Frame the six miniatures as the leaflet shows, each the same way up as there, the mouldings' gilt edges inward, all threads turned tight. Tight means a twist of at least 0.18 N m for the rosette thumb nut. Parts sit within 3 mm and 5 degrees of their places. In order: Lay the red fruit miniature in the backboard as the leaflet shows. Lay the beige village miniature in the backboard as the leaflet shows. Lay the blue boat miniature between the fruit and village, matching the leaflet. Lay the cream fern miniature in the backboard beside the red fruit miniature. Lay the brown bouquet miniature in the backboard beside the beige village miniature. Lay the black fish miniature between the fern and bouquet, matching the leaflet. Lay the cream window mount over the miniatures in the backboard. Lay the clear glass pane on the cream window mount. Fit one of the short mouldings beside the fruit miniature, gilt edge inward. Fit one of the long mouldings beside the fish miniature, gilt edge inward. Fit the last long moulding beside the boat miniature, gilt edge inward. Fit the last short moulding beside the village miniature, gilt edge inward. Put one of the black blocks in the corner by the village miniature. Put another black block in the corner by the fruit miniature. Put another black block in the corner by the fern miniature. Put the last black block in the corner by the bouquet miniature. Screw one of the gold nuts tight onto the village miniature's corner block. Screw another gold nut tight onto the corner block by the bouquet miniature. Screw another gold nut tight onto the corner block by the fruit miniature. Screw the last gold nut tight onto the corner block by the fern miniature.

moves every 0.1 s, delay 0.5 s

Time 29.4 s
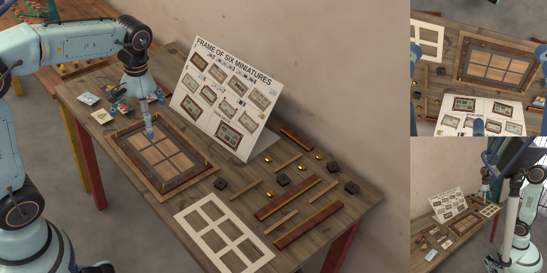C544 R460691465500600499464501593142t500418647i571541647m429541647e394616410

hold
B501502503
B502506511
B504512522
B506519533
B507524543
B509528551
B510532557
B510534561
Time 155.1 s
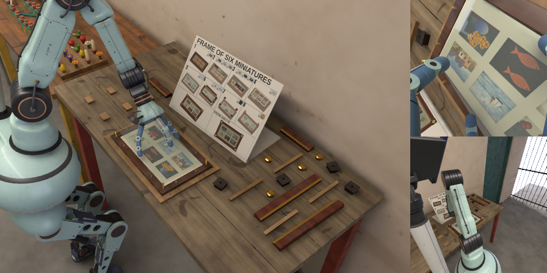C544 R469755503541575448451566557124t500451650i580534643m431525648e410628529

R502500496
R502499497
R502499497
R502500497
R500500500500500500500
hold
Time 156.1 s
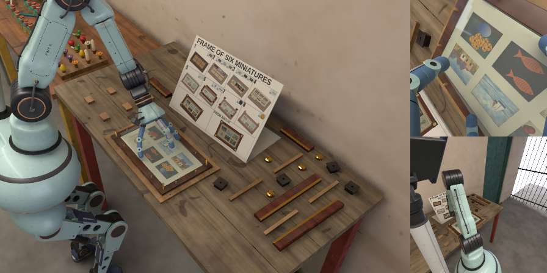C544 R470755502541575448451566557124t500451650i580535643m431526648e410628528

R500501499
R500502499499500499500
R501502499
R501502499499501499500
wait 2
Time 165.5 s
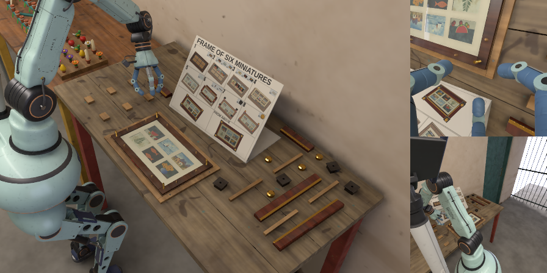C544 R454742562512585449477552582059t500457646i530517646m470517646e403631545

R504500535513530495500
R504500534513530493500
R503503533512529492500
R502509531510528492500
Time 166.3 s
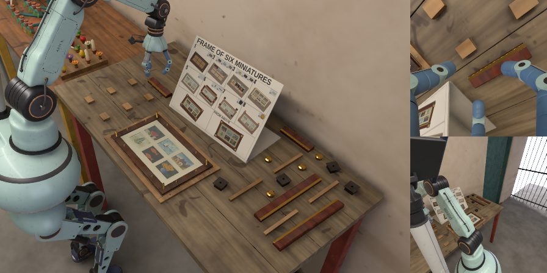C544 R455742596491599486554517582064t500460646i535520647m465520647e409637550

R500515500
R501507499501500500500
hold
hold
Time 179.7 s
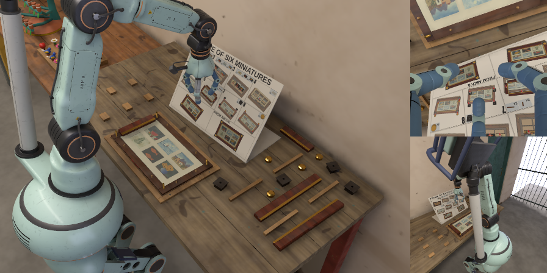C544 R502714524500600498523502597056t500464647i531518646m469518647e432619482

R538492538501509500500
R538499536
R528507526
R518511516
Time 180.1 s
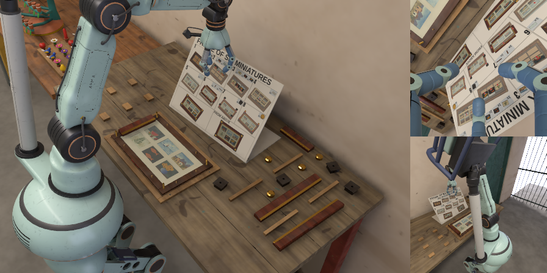C544 R514698538500600499566500575056t500464647i531518646m469518647e441624488

R508507507
R502503502
hold
hold
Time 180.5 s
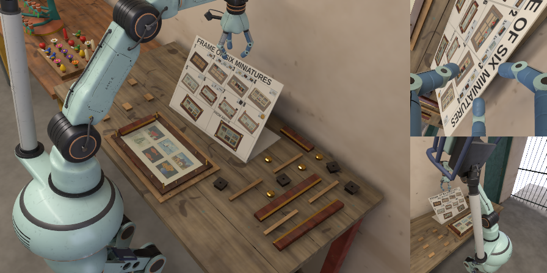C544 R530694553499600500575501566056t500464647i531518646m469518647e458637501

R500509501t500505500i496498500m505497500
R499518502
R496522499t500505500i496498500m505497500
R494521495t500503500i496498500
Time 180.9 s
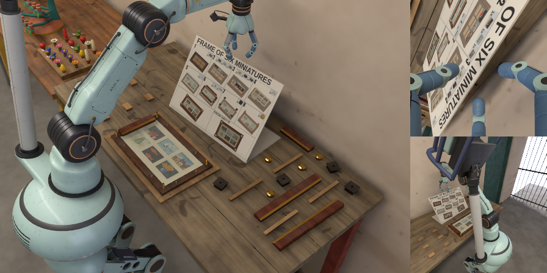C544 R533697556500600500575500566056t500464647i531518646m469518647e463643505

R493517494t500504499i496498499m505497498
R494514495t500501500i498499500m501499500
R497508497
Rm498500501
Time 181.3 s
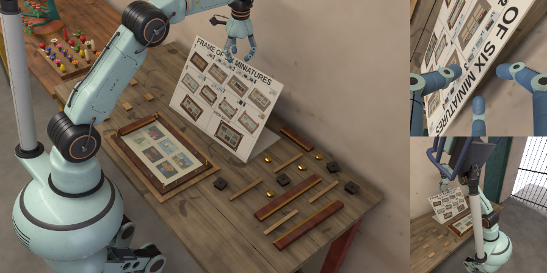C544 R533702556500600500575500566048t500469647i528516646m473516647e463643505

hold
hold
Rt500504501
Rt500508499
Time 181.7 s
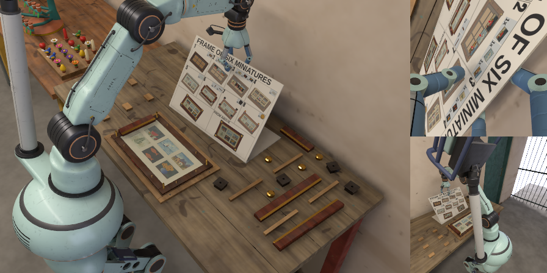C544 R530709554500600500575500566041t500472646i525515646m476515646e460640503

Rt500510498
Rt500510497
Rt500509497
Rt500509497
Rt500508497
Rt500508497
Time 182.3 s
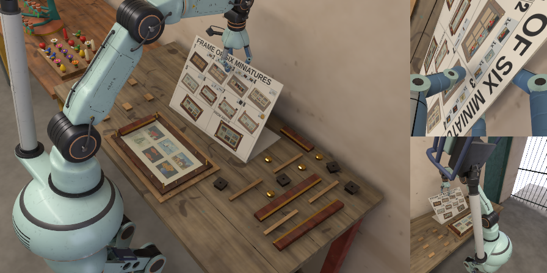C544 R530709554500600500575500566040t500475647i525515646m475515647e460639503

Rt500508497
Rt500507498
Rt500506498
Rt500506498
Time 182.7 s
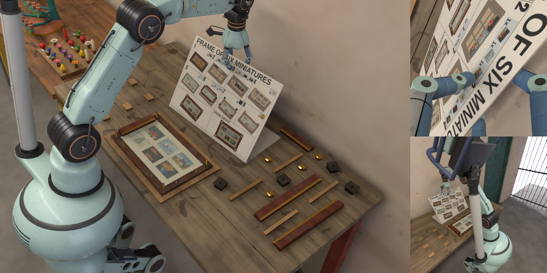C544 R530709554500600500575500566032t500487643i525515646m475515647e460639503

R498500500t500507497
R490499503
R482499506
R478499508
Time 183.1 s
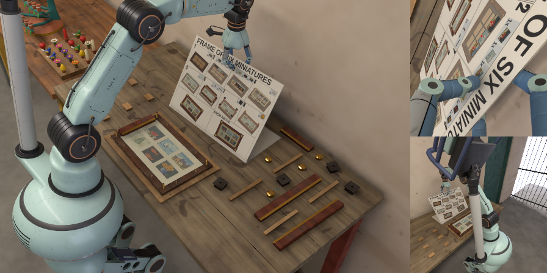C544 R530710554500600500575500567028t500494642i525516646m475516647e460639503

R480501507
R488501504500500500500
R496501501
hold
hold
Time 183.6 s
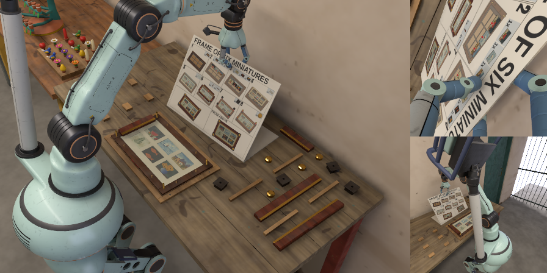C544 R526709555500600500575500567027t500496642i525517646m474518647e457638503

Rt500504498m500497500
Rt500501499i500499500m500499500
Rt500499500i501501500m499501500
Rt500497500i503502500m497501500
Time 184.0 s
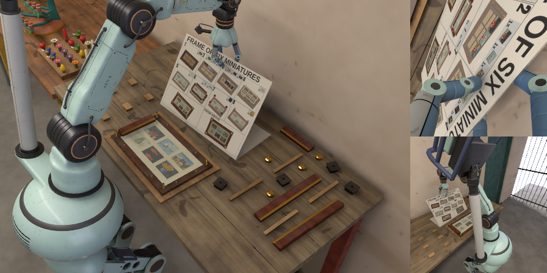C544 R521709557500600500574500567028t500496642i525517646m474518647e454635502

Rt500495501i505502500m495502500
Rt500474503i516507500m485505499
Rt500470504i514506500m484505499
Ri509503500m487503499
Ri500499500m499499500
Ri495496500m506496500
Rt500498501i494496500m509495500
Ri495497500
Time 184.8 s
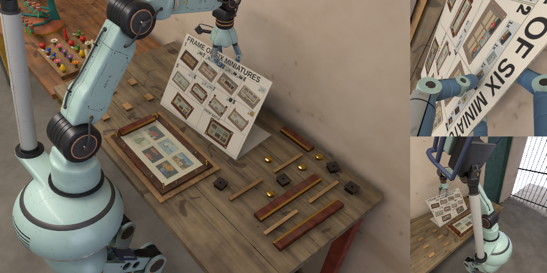C544 R520710557500600500575500567043t500486643i531520647m469522647e454635502

Rm505497500
hold
Rm503498500
hold
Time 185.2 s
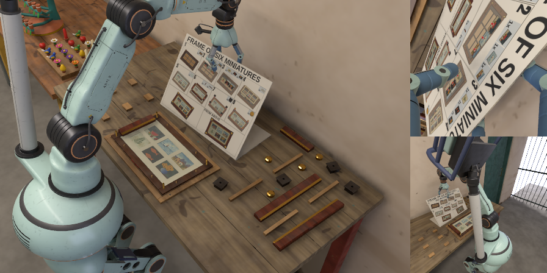C544 R520710557500600500575500567068t500463646i538522647m460523647e454635502

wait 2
R500498500
R503492503
R506486506
R507481507m500499500
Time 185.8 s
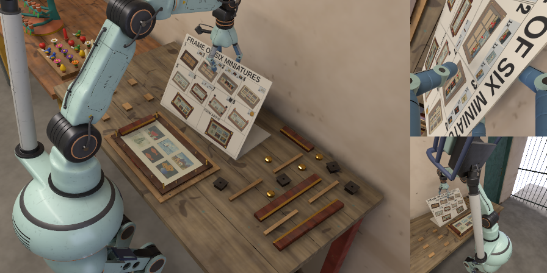C544 R521710557500600500575500567060t500462647i533519647m468519647e454635502

R507479506m499500500
R504480504
R502483502m499501500
R501490501
hold
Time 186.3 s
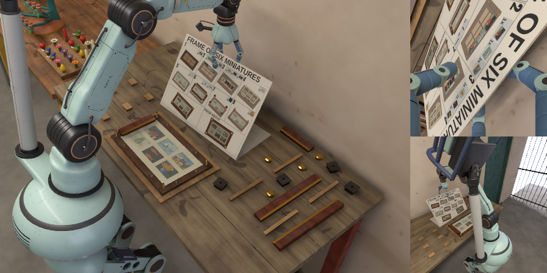C544 R522706558500600500575500567059t500462647i533519647m468519647e455636503

R500500500
hold
R501500498t500498500i502501500m498501500
R507497488
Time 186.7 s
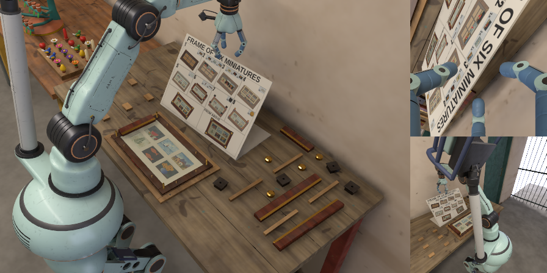C544 R524698560500600500575500566060t500462647i533519647m468518647e457638505

R514494476
R521491463
R526489455
R527491451500503500500
R527495449499506500500
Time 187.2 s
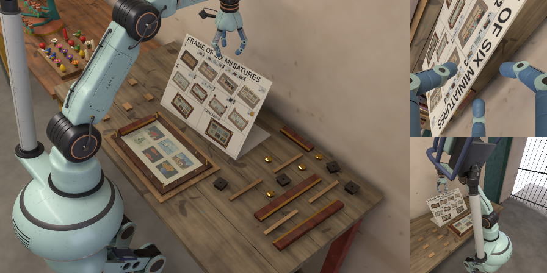C544 R524697560500600500575500566061t500461647i533519647m467519647e457639505

R525500447499509500500
R523505449500513499500
R521511449500518499500
R519517449499522500500
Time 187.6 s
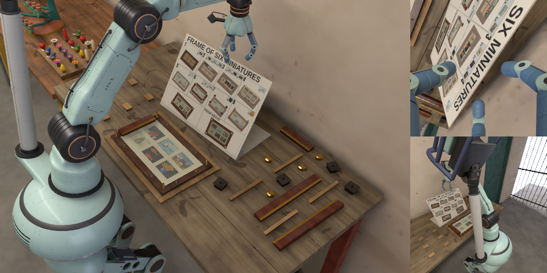C544 R532693545500600500575500566064t500460647i535520647m466520647e459637498

R516524450499526500500
R513529452499529500500
R509533454499533500500
R507537455499535500500
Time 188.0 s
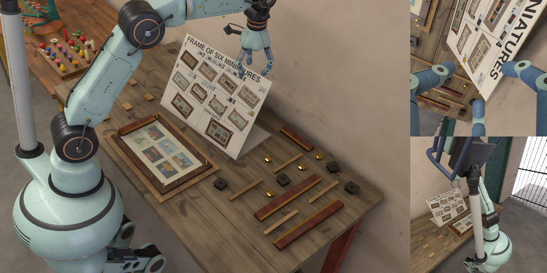C544 R543693522500600501583500555064t500460647i535520647m466520647e462635490

R506538458499535500500
R504540460500536500500
R504541460500537500500
R504541459499537500500
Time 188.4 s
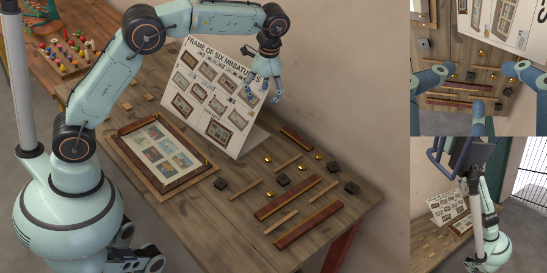C544 R549703500500600501598500521064t500460647i535520647m466520647e464635483

R504540460499537500500
R505539460499538499500
R508531464499538499500
R511520470500538500500
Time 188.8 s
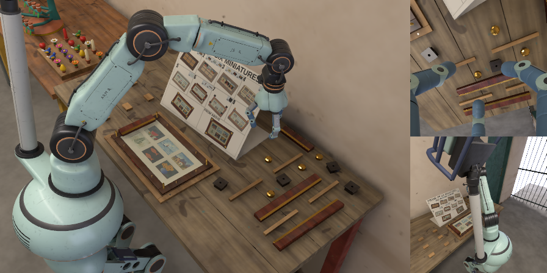C544 R551720481499600501594501467064t500460647i535520647m466520647e468636477

R513501484500530500500
R512488496500521500500
R507489501499511500500
hold
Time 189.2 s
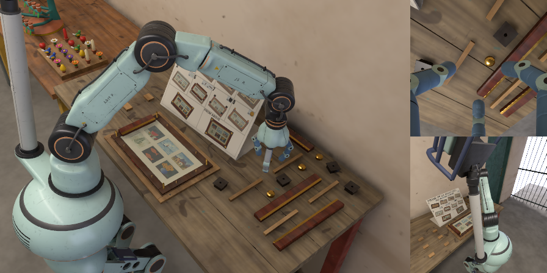C544 R553738463500600500561500421064t500460647i535520647m466520647e474640471

R501499500
hold
hold
B499498502
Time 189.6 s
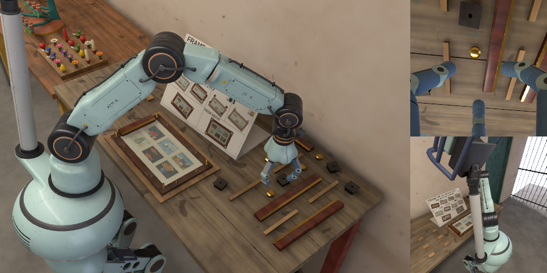C544 R558740455500600501519501402064t500460647i535520647m466520647e478645467

B498494506
B497489511
B495485516
B494481520
B493477524
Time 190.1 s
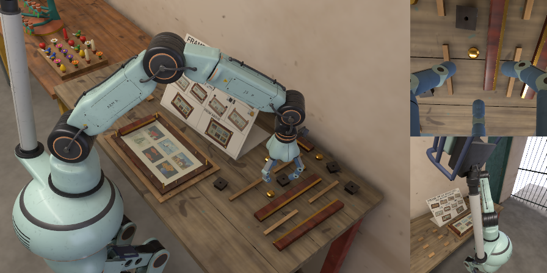C544 R559739455500600500517500401064t500460647i535520647m466520647e479645467

B492473527
B491470530
B491467533
B490466534
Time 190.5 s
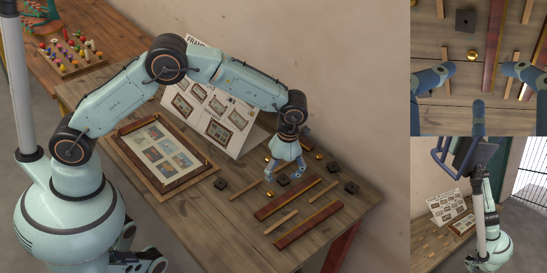C544 R561739456500600500520500402064t500460647i535520647m466520647e480645465

B489464536
B489463537
B490462538
B490462539
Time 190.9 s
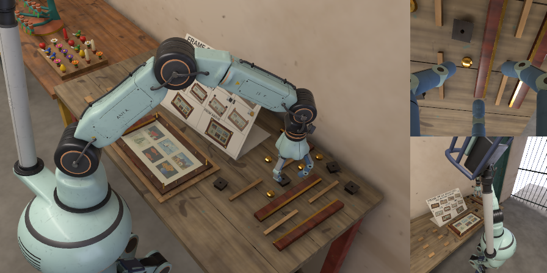C544 R567739457500600499528500404064t500460647i535520647m466520647e486645459

B490463537
B489464537
B489465535
B491468533
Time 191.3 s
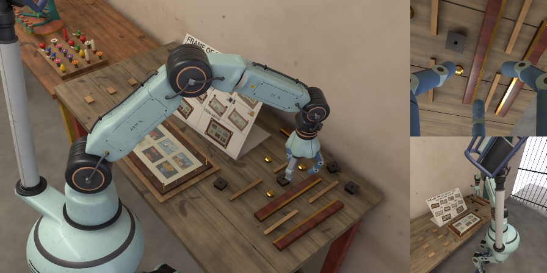C544 R575739458500600500538500407064t500460647i535520647m466520647e494645453

B492470530
B492473527
B493477524
B494480520
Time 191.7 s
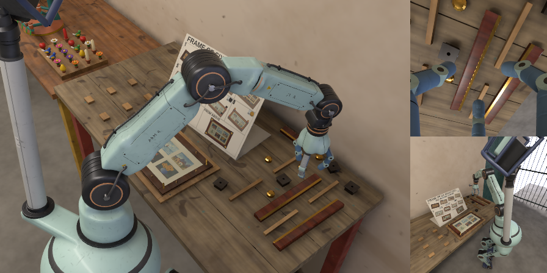C544 R583739462500600499548500412064t500460647i535520647m466520647e504645447

B495484516
B496489512
R499500500 B498494507
hold
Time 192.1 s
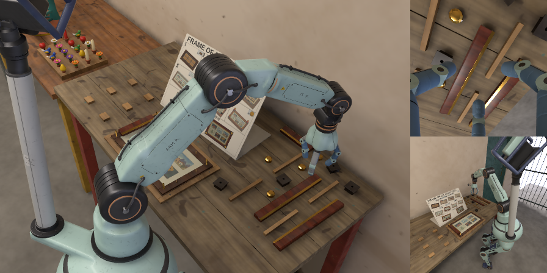C544 R590739465500600499556500417064t500460647i535520647m466520647e512645443

hold
hold
hold
R499502499
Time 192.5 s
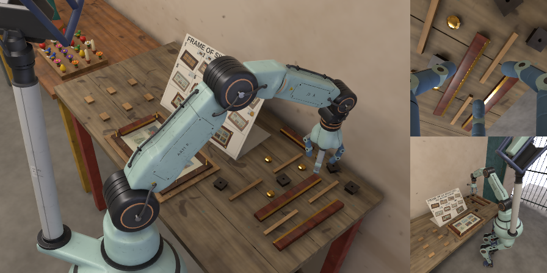C544 R593739467500600499560500420064t500460647i535520647m466520647e517645441

R492509494
R484517487
R478524482
R475528480
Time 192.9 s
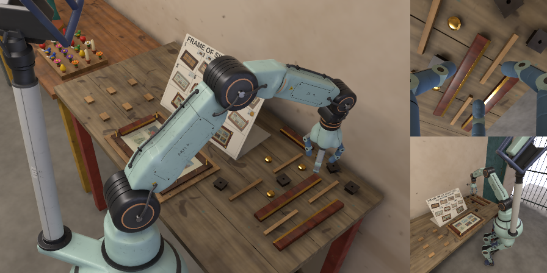C544 R593739468500600499561500421064t500460647i535520647m466520647e517645441

R474529479500501500500
R474529479
R477527482
R483525486
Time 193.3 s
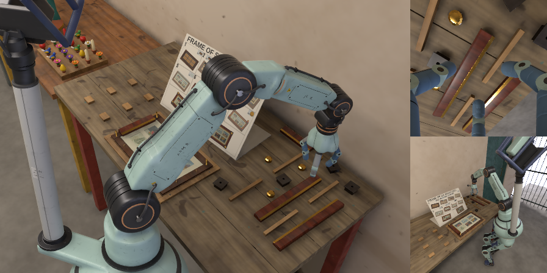C544 R590743465500600500561500421064t500460647i535520647m466520647e515643440

R491520492500500500500
R496515497
R499510500
R500506500
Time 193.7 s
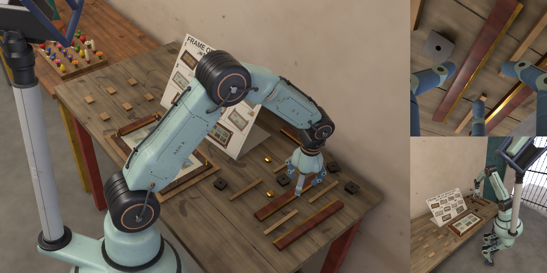C544 R578755456500600500560500420064t500460647i535520647m466520647e512640438

R500503500
R500502500
hold
hold
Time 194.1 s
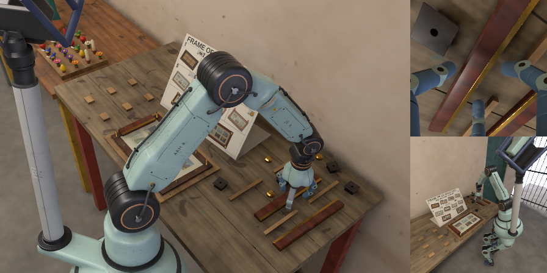C544 R573764452500600500560500420064t500460647i535520647m466520647e513641438

Rt500512500i490494500m510494500
hold
Rt500513500i489494500m511494500
Rt500501499i498499499m501499499
Rt500503498i497498498m503498498
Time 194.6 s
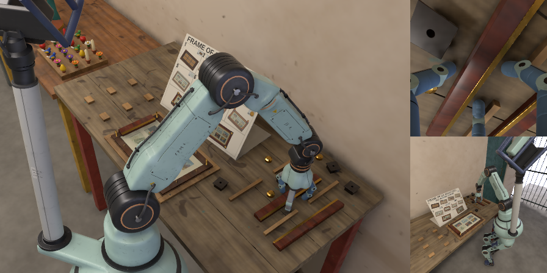C544 R573766452500600500560500420064t500460647i535520647m466520647e514641439

Rt500504498i496497498m503497498
Rt500506499i495496499m505496499
Rt500506499
Ri498496499m503497499
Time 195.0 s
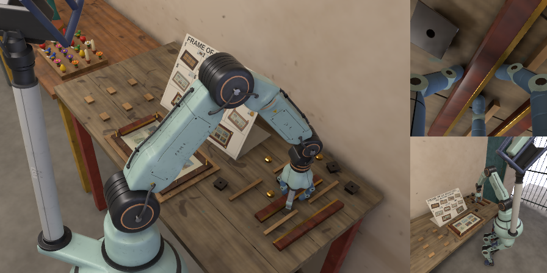C544 R573766452500600500560500420044t500471647i526516647m474515647e514641439

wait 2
R500491500
R500478500i499496499m501496499
R500462500
R498453501500499500500i497497499m503497499
R489450503500496500500
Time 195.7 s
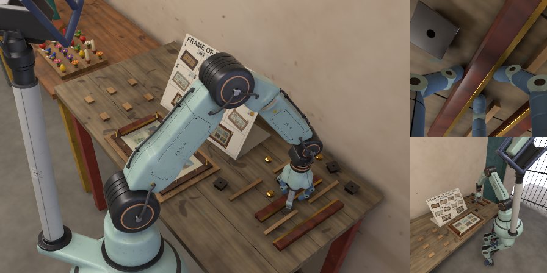C544 R573766453500600500560500420041t500471647i524515646m476515646e514641439

R477454507500492500500
R462471512500486501500
R451488515500482501500
R446497517500480501500
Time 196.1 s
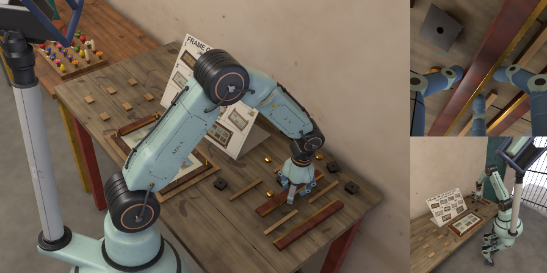C544 R573757453500600500560500420041t500470647i524515646m476515646e510637437

R444499517500480501500
R444500516500480501500
R444500516500480501500
R444500517500479501500
